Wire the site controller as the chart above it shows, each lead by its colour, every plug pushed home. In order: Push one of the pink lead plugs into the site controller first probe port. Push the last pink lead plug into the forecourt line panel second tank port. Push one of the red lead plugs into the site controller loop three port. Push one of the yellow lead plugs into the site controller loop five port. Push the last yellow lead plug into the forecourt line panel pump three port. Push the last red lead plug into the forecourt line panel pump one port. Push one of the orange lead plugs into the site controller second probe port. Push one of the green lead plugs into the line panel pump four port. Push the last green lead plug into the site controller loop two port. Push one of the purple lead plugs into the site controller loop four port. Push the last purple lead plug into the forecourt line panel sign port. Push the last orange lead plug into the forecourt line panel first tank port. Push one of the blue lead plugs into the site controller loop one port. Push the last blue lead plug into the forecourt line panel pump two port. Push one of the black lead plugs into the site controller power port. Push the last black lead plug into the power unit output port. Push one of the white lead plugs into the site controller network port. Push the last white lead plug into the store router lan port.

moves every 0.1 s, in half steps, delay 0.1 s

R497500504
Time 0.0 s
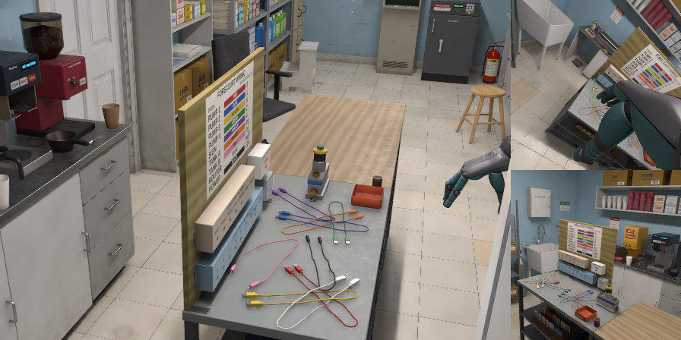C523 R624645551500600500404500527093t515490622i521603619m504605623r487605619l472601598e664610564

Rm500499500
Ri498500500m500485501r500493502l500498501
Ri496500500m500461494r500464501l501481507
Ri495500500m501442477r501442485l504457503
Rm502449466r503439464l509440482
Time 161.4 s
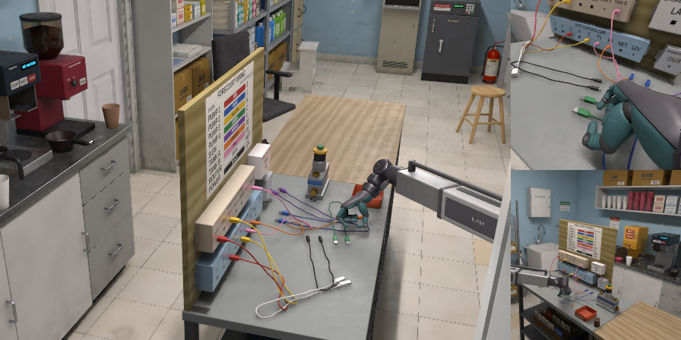C523 R587747704500588453400503506011t518527604i518569605m506537587r491532579l482532570e627701707

hold
hold
hold
R485508483t500502500
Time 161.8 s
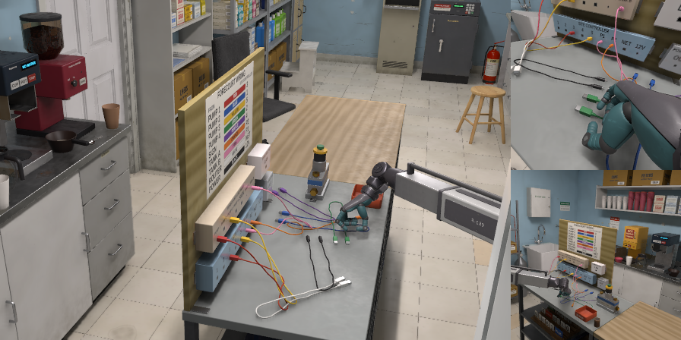C523 R587748703500588453400502505011t518527604i518569605m506537587r491532579l482532570e627702707

R474516468500502498500t500505498i501495498m500499498r500499498l500500499
R477520473t500501500i500498500m500499500r500500499l500500501
R487520485502502500500t500502499i500497499l501500500
R495518495t500507498i501493497m500499497r500499496l501500498
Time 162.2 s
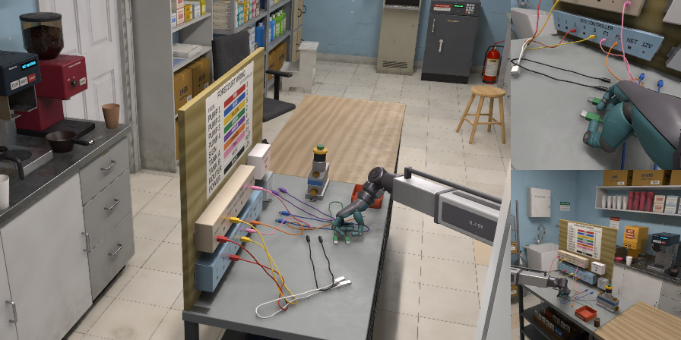C523 R583752698500588453400503506007t518529604i518566605m506536587r491531578l482532570e623705701

R498514500t500499500i500499500m500501500r500500499l500500501
R498512502t500498501i500502501m500501501r500500501l500500501
R498512500t500498501i500500501
R498510500t500503501i501496500
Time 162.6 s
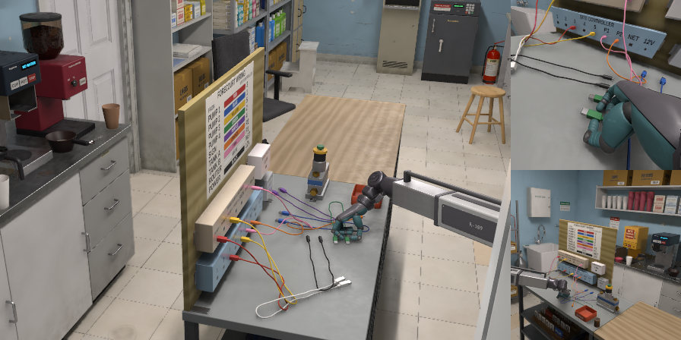C523 R583754698499588453400503506005t518530604i518564604m506536587r491531578l482532570e623707701

Rt500504500i500496500
R498506500t500504500i500496500
Rt499504500
Rt500502499i501497499m500500499r500500499
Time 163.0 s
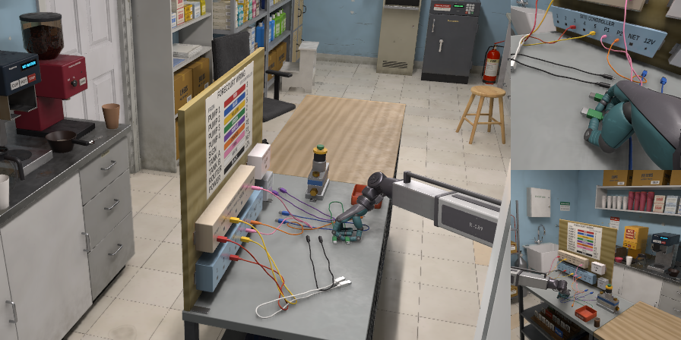C523 R583755698499589454400502507000t518534604i519560604m506536587r491531578l482532570e623708701

Rt500510495i502490494m500498496r500499496l501500497
Rt501517490i503483489l502499496
Rt502519489i504483488m500498496r500499496
R498498500m500498496r500499496l502500496
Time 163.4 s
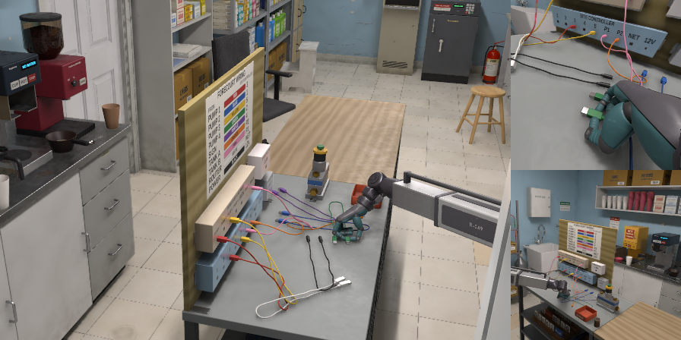C523 R583755698499589454400503506000t518535604i520558603m506535583r492530575l483531567e623708701

R498492500i503483489m500498496r500499496l502499496
R498484500t501517490i503484490m500499496r500499496l501499496
R498480500t501513493i503488493m500499496r500499496l501499496
R500474500t500509495i501492496m500499496r500499496l500499496
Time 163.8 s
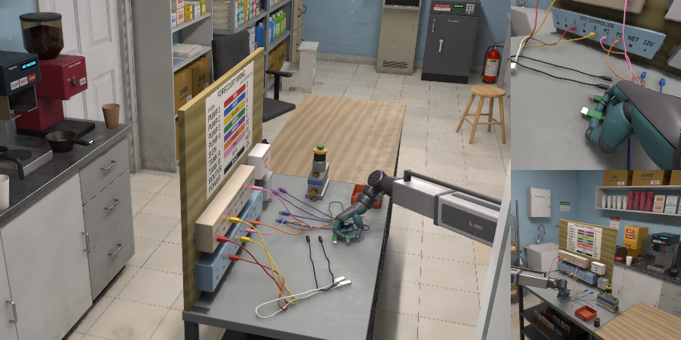C523 R583752698499589454400503506000t518535605i519558603m507533578r492529571l484530562e623705701

R500470500i502491495m500499496r500499496l500500497
R498462500m500499496r500499496
R498460500m500499496r500500496l500501499
R498474500
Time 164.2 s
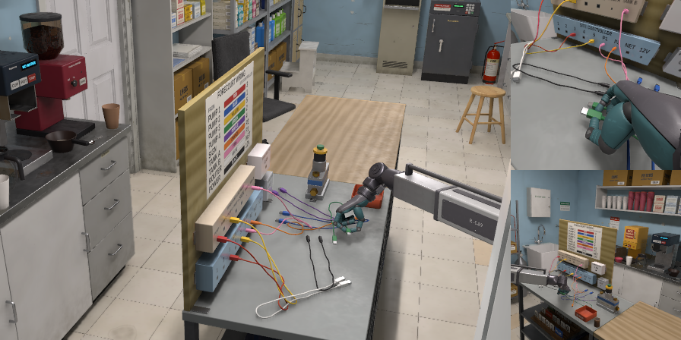C523 R583744698499589454400503506000t518535605i519559604m507532573r492528567l483530558e624698701

Rm500500497r500500497l500501499
hold
hold
R518478494m500501499r500501498
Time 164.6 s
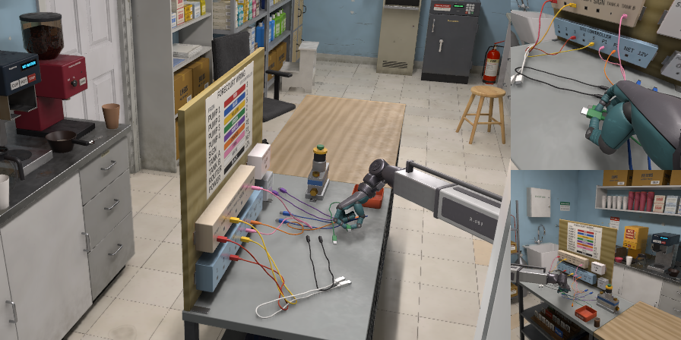C523 R583743698499589453400503506000t518535605i519559604m507532570r492528565l483531557e624698701

R540454486
R556438479
R560430478498502500500t502511494i502489493
R542428474498510500500t501513492i502487491
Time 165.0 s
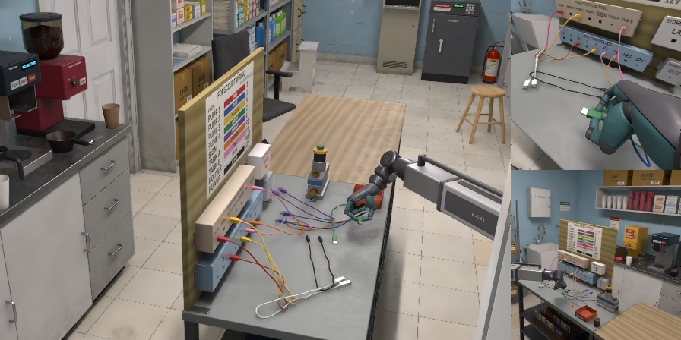C523 R594730694499589453400502507000t518535605i520559604m507532570r492529564l483531556e634687696

R516430471498520498500t502515491i502485490
R475446472498528498500t502516489i500484488
R441466477498534500500t503518488i502483488
R424482482498536500500t503519487i504483487
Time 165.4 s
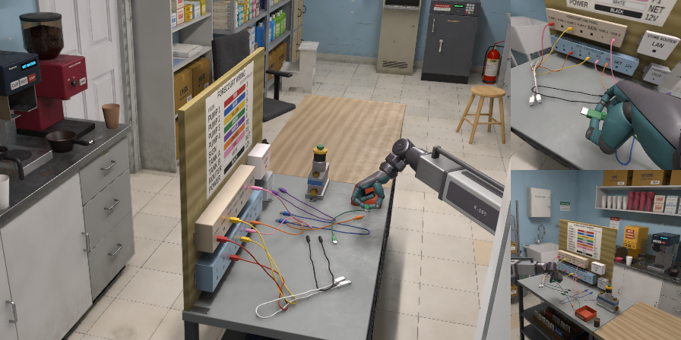C523 R590718688490588454404503528000t518535605i520558604m507532570r492529564l483531556e635677685

R419492485500536500500
R417494485500536500500
R420492483500536500500
R420490481500538500500
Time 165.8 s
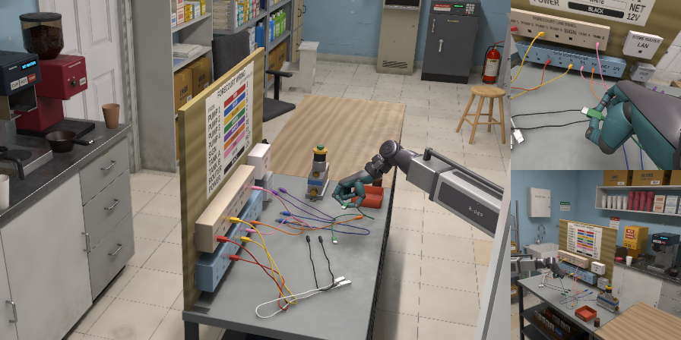C523 R572716685479588458415505553000t518535605i519558603m507532570r492529564l483531556e623675674

R421488479500538500500
R421484477500538500500
R423480476500538500500
R424478474500536500500
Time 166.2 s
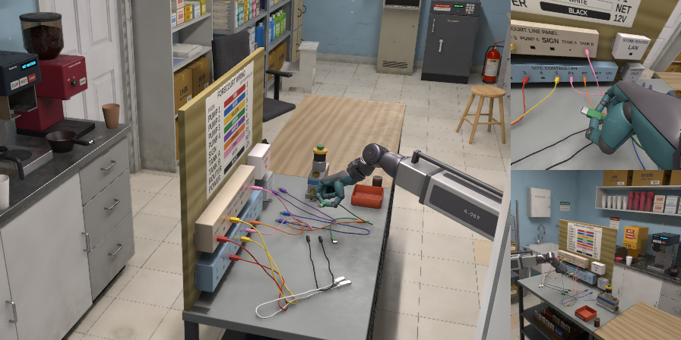C523 R555712680468588465434506575000t518535605i519558603m507532570r492529564l483531556e610671662

R424474472500536500500
R427472470500536500500
R429472469498538502500
R429472471498538502500
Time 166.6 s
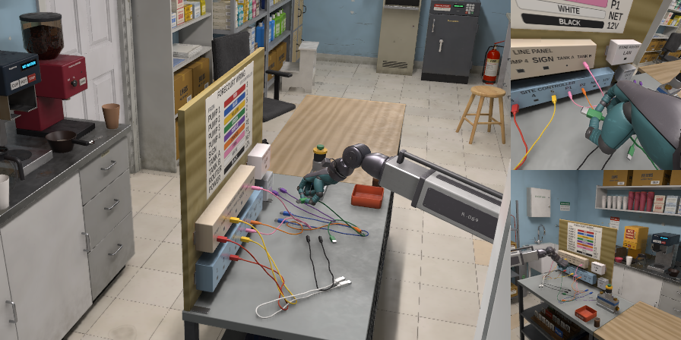C523 R539706674460588474457507590000t518535605i519558603m507532570r492529564l483531556e594666649

R427472470500536500500
R427472470500536500500
R427472468498536502500
R427476466498538502500
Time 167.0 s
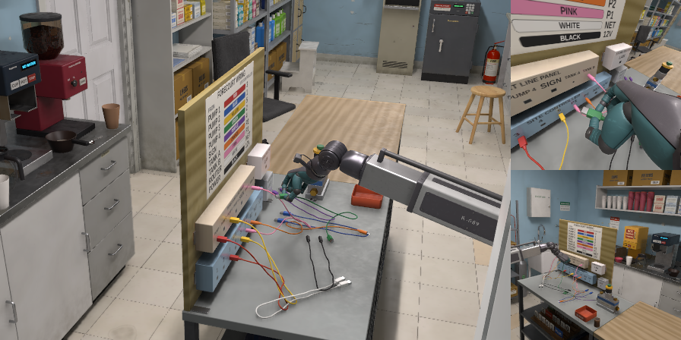C523 R523699667454588486483507598000t518535605i519558603m507532570r492529564l483531556e576660637

R430484463500538500500
R438502454500536500500
R449522450498536502500
R463542453498536502500
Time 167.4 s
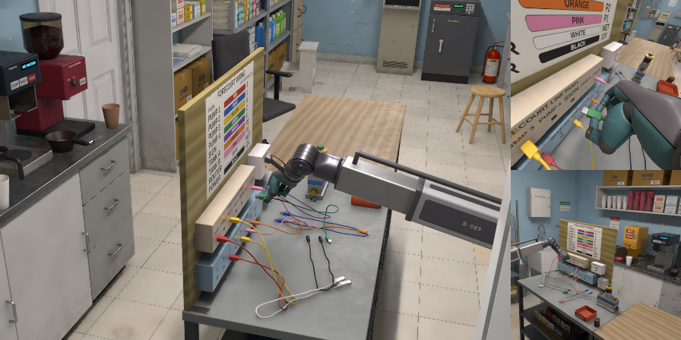C523 R509700658451587499512508599000t518535605i519558603m507532570r492529564l483531556e557660624

R471554461500534500500
R467542481500522500500t502517489i503484489
R463522502498510500500t502513492i503488492r500500498l501500500
R474506509t501509495i501492495m500500499
